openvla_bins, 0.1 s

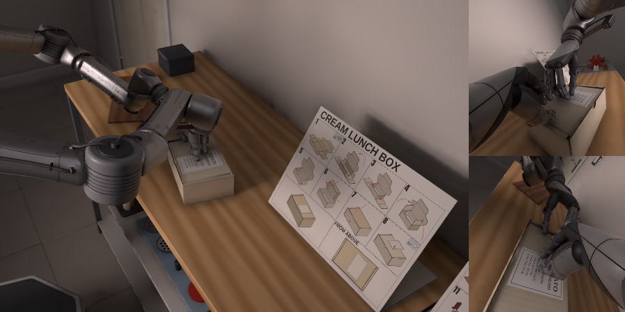R -105 -7 1381, -1 80 60, -15 -60 79, 8, tips 17 39 134, 25 64 135, 7 62 135, -11 64 132. L -133 -60 1440, 30 95 -2, -84 28 47, 19, tips 16 -34 134, 25 -69 135, 7 -70 136, -12 -70 131. Base. Camera 920, 0 -80 -60

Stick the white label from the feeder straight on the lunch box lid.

136 126 129 128 128 128 10 128 128 128 128 128 128 128 127 128 128 128 128 128 128 128 128 128 128 103 128 129 128 128 128 128 128 128 128 128 128 128 128 128 128
